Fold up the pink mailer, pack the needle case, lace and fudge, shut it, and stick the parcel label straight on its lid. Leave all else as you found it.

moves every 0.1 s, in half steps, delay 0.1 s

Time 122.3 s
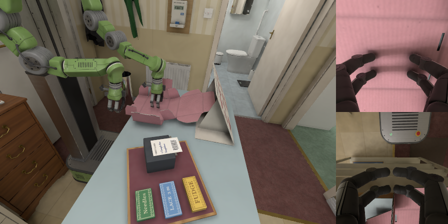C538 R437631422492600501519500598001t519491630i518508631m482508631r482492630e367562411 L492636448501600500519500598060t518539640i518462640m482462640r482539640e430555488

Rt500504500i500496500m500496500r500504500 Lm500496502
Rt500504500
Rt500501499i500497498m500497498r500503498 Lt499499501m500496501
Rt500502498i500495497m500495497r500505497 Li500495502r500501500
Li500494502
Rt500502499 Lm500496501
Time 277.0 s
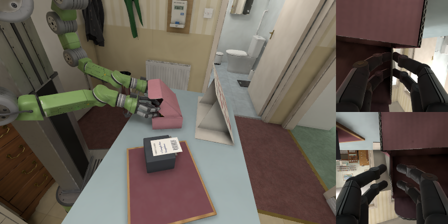C538 R492607395595529508492497600018t519483647i518517647m482517646r482483646e376571341 L497611447594530517479510597000t519505646i518493646m482493646r482506646e372577473

R457506436501502502500t500502500i500498500m500498500r500502500
R480502417512518514500t500504498i500494498m500495498r500505498
R507486411522536528500t500506498i500491497m500491497r500509497
R528452422532550539500t500503499i500495498m500495498r500505498
R535428443537556545500t500497501i500504501m500503501r500497501
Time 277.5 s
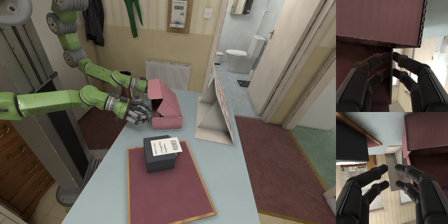C538 R486606377591542497510487599007t519487645i518510645m482511644r482489644e364564343 L497611447594530517479510597000t519505646i518493646m482493646r482506646e372578473

R534412478538554546500t500488501i500515502m500514502r500486502 L501500502
R531408505535552546500t500483501i500520502m500520502r500480502
R529412536535552546500t500484501i500518501m500518501r500482501
R526422563535552546500
R523438584534552545500
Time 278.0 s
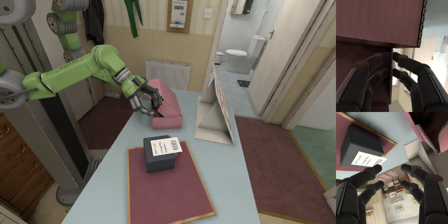C538 R492588374565574480556472578040t519471646i518528647m482528646r482472647e384563355 L497611447594530517479510597000t519505646i518493646m482493646r482505646e372578473

R519462595531550544500
R516482606531548542500
R514494610532546539500
R511502613530544537500e602468562 Le500498500
R507508608528540534500e584462554 Le501498502
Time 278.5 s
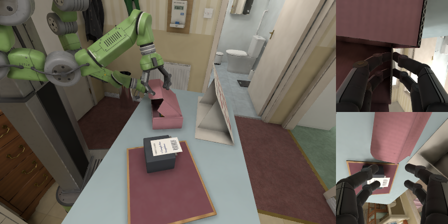C538 R496580398525596485591482538050t519467647i518533647m482533646r482467647e419551373 L497611447594531517479510597000t519505646i518493646m482493646r482505646e372578473

R504518595522534528500
R497530575517526520500
R493532549512516511500
R494518524507506505500
hold
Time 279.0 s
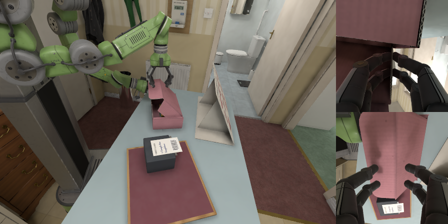C538 R496587421500600499599500511050t519467647i518533647m482533646r482467647e433545382 L497611448594531517479510597000t519505646i518493646m482493646r482505646e372577473

hold
hold
Lt500487494i500519491m500519490r500481490
Lt500499499i500502499m500502499r500498499
Lt500501500i500499500m500499500r500501500
Lt500501500i500499500m500499500r500501500
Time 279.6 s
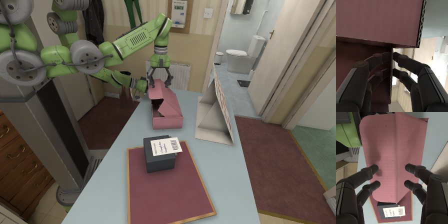C538 R496587421500600500599500511050t519467647i518533647m482533646r482467647e433546382 L497611448594530517479510597000t519506646i518493646m482492646r482506646e372577473

Lt500501500i500498500m500499500r500501500
Lt500502499i500498499m500498499r500502499
Lt500508500i500492500m500492500r500509500
Lt500509500
Lt500508500m500495501
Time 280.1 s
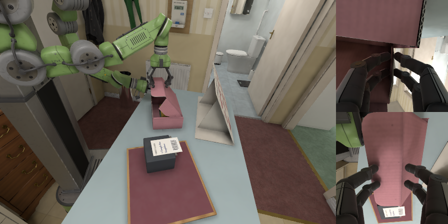C538 R496587421500600500599500511050t519467647i518533647m482533646r482467647e433546382 L498611448594530517479510597011t519514647i518487646m482486646r482512646e372578473

Lt500505499
L497498500503502500500t500502499
L496498501510508499500t500498500
L486496502511512501500t500497501
L469492498508508501500
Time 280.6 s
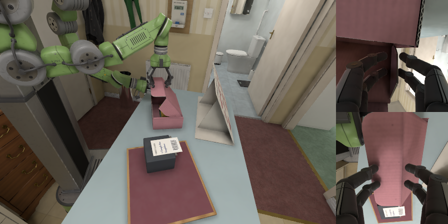C538 R496587421500600500599500511050t519467647i518533647m482533646r482467646e433546382 L497611448594529516481507598021t519520646i518483646m482483647r482517647e371577473

L456486496
L451484493t500499500
L451484493502502499500
L452486494
L450492507
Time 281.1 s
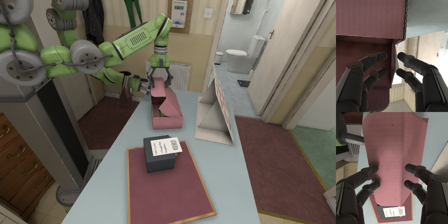C538 R496587421500600500599500511050t519467647i518533647m482533646r482467646e433546382 L486607447595529513486503599018t519517647i518483646m482483647r482517647e364573482

L443502532500500500500
L451504554502494509500t500495500i500504500m500506500r500495500
L476496558506484524500
R497512497 L502486551510474539500t500495500i500504500m500506500r500495500
R498538494500498500500 L513484545511472546500t500495500i500505500m500506499r500495500
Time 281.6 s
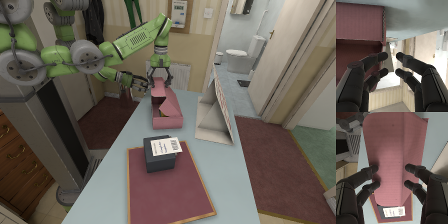C538 R496587421500600500599500511050t519467647i518533647m482533646r482467646e433546382 L476607456592536518481500598012t519513647i518485646m482487647r482514647e356567486

R496554493502498496500 L516486545511472549500t500495500m500506500r500495500
R493546495504498486500 L514486546510472547500t500495500i500505500m500506500r500495500
R492530497503500476500 L534484539511490543500t500495500i500505500r500494500
R490522498503500473500 L579484526512528532500i500505500
R492518497501500477500r500502500 L618484519510560520500t500497499i500503499m500505498r500496498
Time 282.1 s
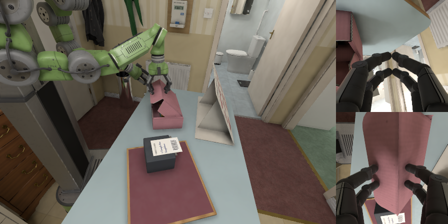C538 R495596421508600501599491512051t519467647i518533647m482533646r482466647e428555380 L480605468566565539466480592000t519506647i518491647m482494647r482508647e367568471

Re481528490 L635480517509574513500t500495497i500507497m500509496r500492496
Rt500500499r500502500 L639480516508578512500t500496498i500505498m500507497r500494497
Rr500502500 L642480513508580512500t500495498i500506497m500507497r500493497
L634486494509580511500
Rr500503500 L610500456511578512500
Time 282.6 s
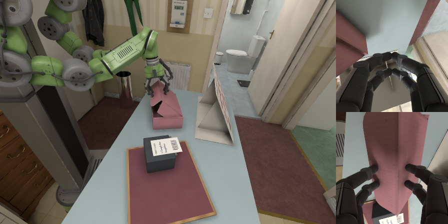C538 R495598420518598502598482512051t519467646i518533647m482533646r482466647e423560378 L513602472568573503527471592000t519505647i518493647m482494647r482507647e396571462

L580518416509578513500i500506498
L550530387509578513500t500496498
Rt500500501 L531538374509578513500t500497498i500505498m500506497r500494497
Rr500503500 L524542370509578513500
Ri500499500r500503500 L516554376508580515500
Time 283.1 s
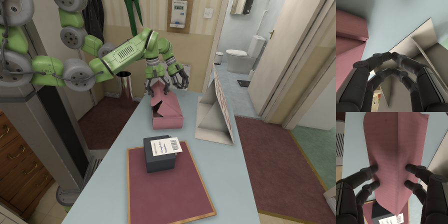C538 R495598420518598502598482512051t519467646i518533647m482533646r482466647e423560378 L532607450548582468582471550000t519505647i518492647m482494647r482506647e425566464

Rr500503500 L504574390508580515500
R500506500502500493500 L494570417508564512500
R500520500504500483500 L493540456505534506500r500495498
R497532500503500476500t500501499 L492510485m500505498
R494538500503500473500 Li500504498
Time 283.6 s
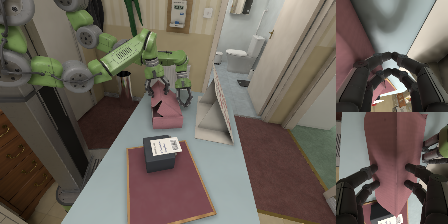C538 R495600420523597503597477511051t519467647i518533647m482533646r482467647e421563376 L534622427517588455598479496000t519505646i518493646m482494647r482507647e446559459

R492538499503498473500 Lt500497498
R493534498503498476500 Lm500505497
R494530500503500482500 Li500502498
R494528500502500485500
R494526500501500489500t499500501 Li500502499m500504498
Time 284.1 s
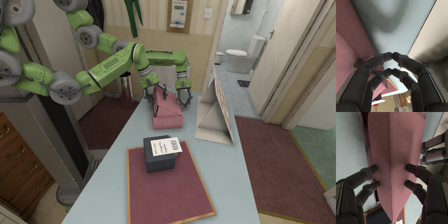C538 R494608420542591505590458511050t519467646i518533647m482533646r482468647e410571370 L533621427517588455598479495000t519506646i518494646m482494646r482507647e446559459

R494522500 L495504497t500497499i500502499r500496498
R497516500500500500500r500502499
Rt500501500
Rt500502500 Li500501499r500496498
Rr500504499
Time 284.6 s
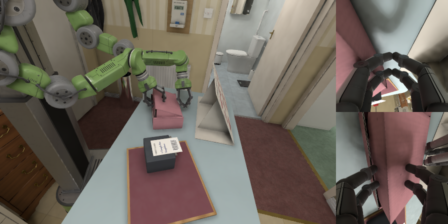C538 R493612420545589505588454511052t518465647i518533646m482533646r482466646e408573368 L533621427517588455598479495000t519507646i518494646m482494646r482507646e446559459

Rt501503500 Lt500497498
R500504500498500510500
R502508499498500528500r500504500
R502508499496500546500t500504499m500499501r500504500
R499508498492500558500r500505500
R496510498492500558500 Lt500498499
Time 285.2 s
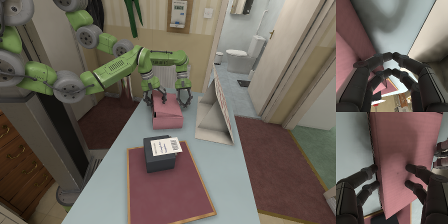C538 R493613420525597503596474511051t519467647i518534646m482534647r482467647e414570372 L533621427517588455598479495000t519507646i518494646m482494646r482507646e446559459

R493512498495500549500t500502499m500498500 Li500501499m500504498
R493512498496500535500t500500499r500501500
R493512498497500521500t500498500r500498500 Lr500497498
R496512498m500497500r500497500
R496512498t500498501m500498500r500497500
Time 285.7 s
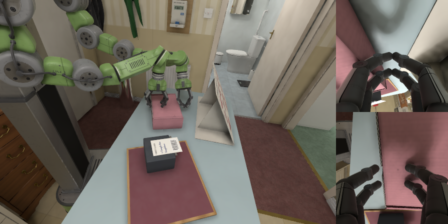C538 R491616420494600499599507512048t519468646i518533646m482533647r482470646e429561380 L533622427517588455598479495000t519507646i518494645m482494646r482507646e446559459

R496512498i500501500
hold
Rm500500501
Ri500502501
Ri500503501m500501501
R496506498 L496498498
R496494498e504488502 L496486498e503484500
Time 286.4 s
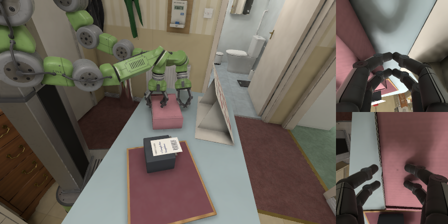C538 R491617420495600499599506512049t519467647i518532646m482532646r482467646e429561380 L533622427517588455598479495000t519507646i518494645m482494646r482507646e446559459

R496476498i500503501m500501501e504472502 L496468498e503468500
R497456500e504456502 L497452497e503456500
R497446500i500499500e504452502 L496448498500500500500m500503498e503454500
R497450500e504452502 L496450498t500498499e506454500
R499462498e504458502 L499462498t500497499e506456500
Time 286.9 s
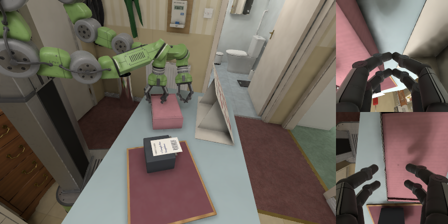C538 R491608420493600499599507512051t519467647i518534647m482533647r482467646e429554380 L533612426516588455598479495000t519506646i518493646m482494646r482507646e445552459

R499480498e503474500 L499480498e506470500
hold
hold
Li500503499
hold
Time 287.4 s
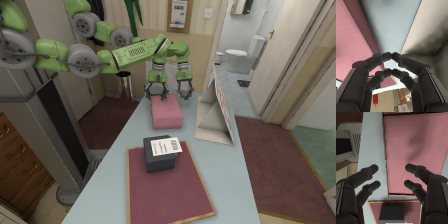C538 R491605420493600499599507512051t519467647i518533647m482533647r482467646e429548380 L533609426516588455598479495000t519506646i518492646m482494646r482507646e446546459

R497496497t500499500i500501500m500501500r500499501 L496496501
R509498468495498504500r500499501 L488490513507498505500
R524500431492498509500r500499500 L478482530516496512500
R534500409491496514500 L472478538523492517500
R536500405491496514500 L469478541524490519500
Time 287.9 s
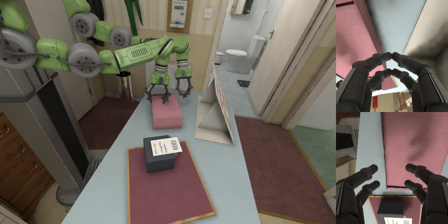C538 R494605411489599496599512513052t519466647i518534647m482534647r482466647e431547379 L530606431513591461599485496000t519506646i518492646m482494645r482507646e445545459

R535500403490496516500 L469478541526490517500
R533500402492496515500 L468476542527488516500
R535498403493496517500 L468476542529488512500
R533498404496496517500e557486477 L468478542528488510500
R533498404496496517500e560486474 L468478542526486509500
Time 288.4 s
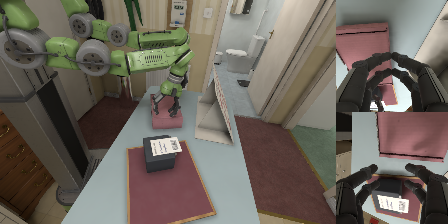C538 R504605386474596489595527515052t519466647i518534647m482534647r482466647e443543374 L522601442504599484600497505000t519506646i518492646m482494645r482507646e443541458

R533500402499496517500e563478471 L468478542526484509500
R535500403500496516500e567468467 L477484528521490506500
R535500403500498516500e569472463 Le502492496
R535500403500498516500 Lt500497499
R534498406503498516500 L498498501
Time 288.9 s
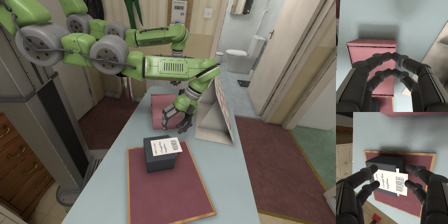C538 R512605360459591489589542518052t519466647i518534647m482534647r482466647e459537366 L517598449501600500599499513000t519506646i518492646m482494645r482507646e440539457

R523498435504498510500
R507498472501498502500
Li500504499
hold
hold
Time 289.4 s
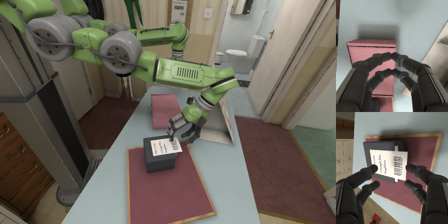C538 R516605349454588490586547520052t519466647i518534647m482534647r482466647e469533359 L518598449500600500599500513000t519505646i518492646m482494645r482507646e440539457

hold
hold
R498498501 L498500501
R497496503 L498500501
hold
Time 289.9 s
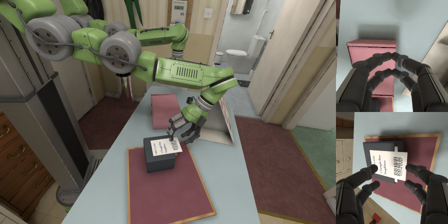C538 R517605349454588490586547520052t519466647i518534647m482534647r482466647e469533360 L518598449500600500599500513000t519505646i518493646m482494645r482507646e440539457

hold
hold
R495522504
R497546505 Li500503499
R493552504498500501500 Lt500498499
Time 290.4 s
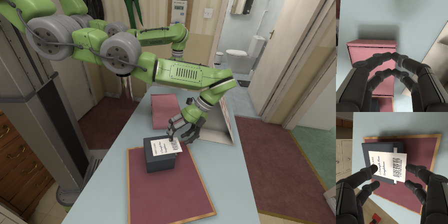C538 R516610350454588490586547519052t519466647i518534647m482534647r482466647e470535360 L518598449500600500599500513000t519505646i518493646m482494645r482507646e440539457

R493542501
R489528499
R486516499
R480506499 L496498501
R475502498
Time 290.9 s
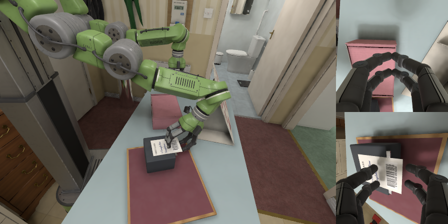C538 R515617350454588489586548519052t519466647i518534647m482534647r482466647e470538360 L518598449500600500599500513000t519506646i518493646m482494645r482507646e440539457

R480496499
R490492498t500503500i500497500m500498500r500503500
R497492500t500504499i500494499m500494499r500505499
R498496501t500502500i500498500m500497500r500502500
R501494502t500501500i500498500m500498500r500501500 Lm500504499
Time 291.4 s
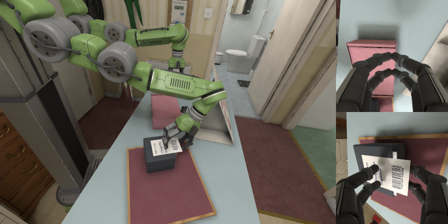C538 R512616349454588489586547519046t519469646i518530646m482531647r482469646e466540360 L518598449500600500599500513000t519506646i518493646m482494645r482507646e440539457

R501494502t500505500i500493499m500493499r500507499 Lt500497499
R501494502t500502500i500498500m500497500r500502500
R500496503t500505500i500495500m500495500r500504500
R500494503t500505500i500496500m500497500r500504500
R500494503i500496500m500495500r500504500
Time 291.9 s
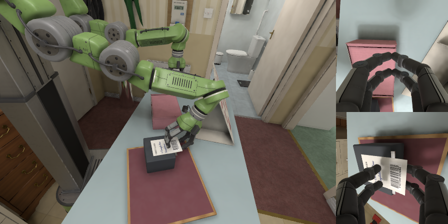C538 R513616350454588489586547519035t519474646i518525646m482525647r482474646e468539360 L518598449500600500599500513000t519505646i518492646m482494646r482507646e440539457

R501494502t500505500i500496500m500495500r500504500
Rt500505500i500496500m500495500r500504500
R500494500i500496500m500495500r500504500
R498494501t500505500i500496500m500495500r500504500
R500494503t500504500i500496500m500495500r500504500
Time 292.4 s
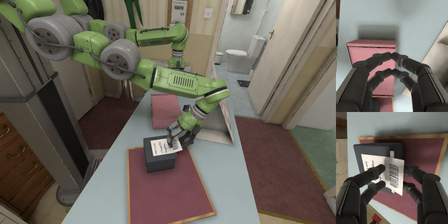C538 R514615350454588489586547519022t519482646i518519646m482518647r482480646e469538360 L518598449500600500599500513000t519505646i518492646m482494646r482507646e440539457

R500496503t500504500i500496500m500495500r500504500
Rt500504500i500496500m500495500r500504500
R500494500t500504500i500496500m500495500r500504500
R501494502t500504500i500496500m500495500r500504500
R500494503t500504500i500496500m500495500r500504500
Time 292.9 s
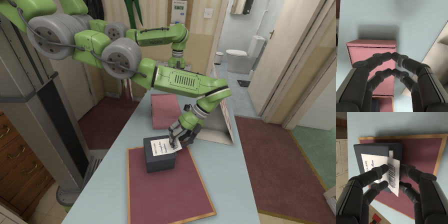C538 R515614350454588489586547519011t519488646i518514646m482511647r482485646e469537360 L518598449500600500599500513000t519505646i518492646m482494646r482507646e440539457

R497496503t500504500i500496500m500495500r500504500
Rt500504500i500496500m500495500r500504500
R497498500t500504500i500496500r500504500
Rt499500500i500496500r500504500
Rt500499500i500495500r500499500
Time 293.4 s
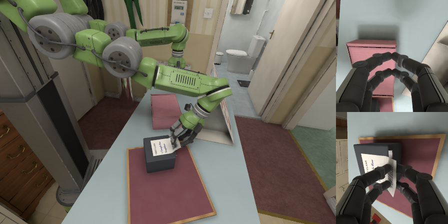C538 R516614350454588489586547519001t519492647i518509647m482507648r482490646e470536360 L518598449500600500599500513000t519505646i518492646m482494646r482507646e440539457

Rt500503499i500497499m500495498r500502499
Rt500510496i500491495m500488494r500510495
R496498501t500515494i500486492m500482491r500518492
R496496501t500515493i500483491m500480490r500519491 Lt500498499
R493488501m500481490
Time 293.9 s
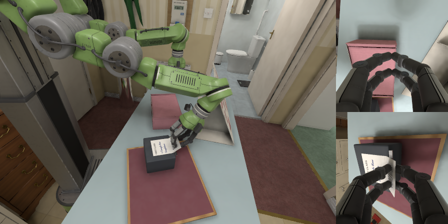C538 R515614350454588489586548519000t518493647i518506646m482505646r482492645e470536360 L517598449500600500599500513000t519505646i518492646m482494646r482507646e440539457

R489478499
R479464497500500500500i500485492e477504499
R472454495500500503500e483506499 Le504504502
R466446495
R463444495
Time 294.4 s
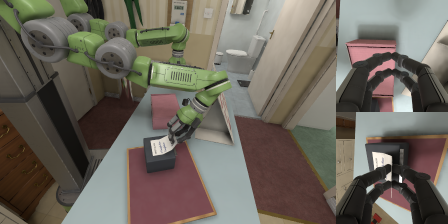C538 R511606349453588489585548520000t518494646i518505645m482503646r482492645e465537360 L518598449500600500599500513000t519506646i518492646m482494646r482507646e440539457

R462438493500502497500
R465436494500502494500
R466434492503500492500
R469434495502500490500
R479456497502500493500
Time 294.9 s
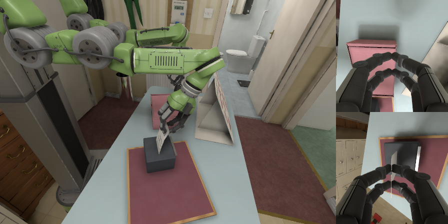C538 R503589347460591491589541520000t518494646i518505645m482503646r482492645e450529359 L518598449500600500599500513000t519506646i518492646m482494646r482507646e440539457

R492480499 Lt500497499m500503499
hold
R500498500500500503500
hold
R496498501
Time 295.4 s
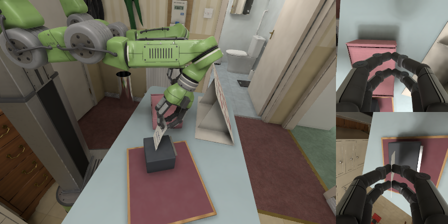C538 R502587347460591491589541520000t518494646i518505645m482503646r482492645e450527359 L518598449500600500599500513000t519505646i518492646m482494646r482507646e440539457

R494498505502496499500
R494498524503476495500
R494498542505454490500e470522526
R494498556505442488500t500514492i500486493m500483491e458522531
R493498559504438486500
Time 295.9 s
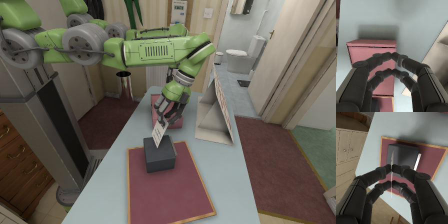C538 R502587352467593485584536540000t518494646i518505645m482503646r482492645e446529362 L518598449500600500599500513000t519505646i518492646m482494646r482507646e440539457

R494498556502438485500
R494498553501440486500e453536523
R494500553499440487500
R494500553498440486500
R492500555495440486500 Lt500498499
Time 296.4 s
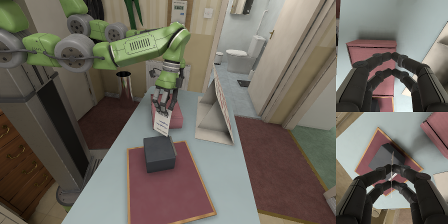C538 R501587368494596474551526582000t518495646i518506645m482503646r482492645e431541369 L518598449500600500599500513000t519505646i518492646m482494646r482507646e440540457

R492500555492440485500
R494500553492440485500
R492500552491440487500
R492500552490440485500
R492500552487440485500
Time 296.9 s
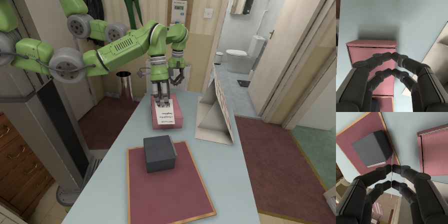C538 R501587380519594470510529595000t518495646i518506645m482503646r482492645e422550371 L518598450500600500599500513000t519505646i518492646m482494646r482507646e441540457

R494500553485442483500
R494500553483442483500
R492502552480442483500
R492504552480442483500
R492506552478444482500
